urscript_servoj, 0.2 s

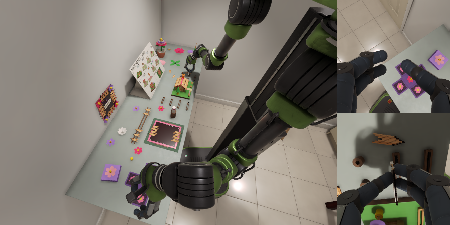R joints 89 17 61 40 -70 96, 153 -716 60, -1 0 -100, -96 29 1, 0, tips 0 -8 144, 12 7 146, -12 7 146. L joints 33 5 136 40 -104 104, 482 398 421, 43 30 -85, 57 -82 0, 20, tips 0 19 145, 12 -18 147, -12 -18 147. Torso joints 816. Base. Camera 418 459 935, -5 -61 -79, -100 2 5
servoj([1.5561, 0.3016, 1.0637, 0.6984, -1.2174, 1.6760]) # right
rq_move(255) # right
set_thumb([0.000, -0.008, 0.144]) # right
set_index([0.012, 0.007, 0.146]) # right
set_middle([-0.012, 0.007, 0.146]) # right
servoj([0.5680, 0.0852, 2.3809, 0.7002, -1.8155, 1.8133]) # left
rq_move(215) # left
set_thumb([0.000, 0.019, 0.145]) # left
set_index([0.012, -0.018, 0.147]) # left
set_middle([-0.012, -0.018, 0.147]) # left
set_torso([0.816])
set_base([0.000, 0.000, 0.0000])

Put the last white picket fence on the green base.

servoj([1.5220, 0.3142, 1.0732, 0.6900, -1.2148, 1.7192]) # right
rq_move(254) # right
set_thumb([0.000, 0.018, 0.128]) # right
set_index([0.012, -0.013, 0.135]) # right
set_middle([-0.012, -0.015, 0.134]) # right
set_thumb([0.000, 0.019, 0.146]) # left
set_base([0.000, 0.000, -0.0001])
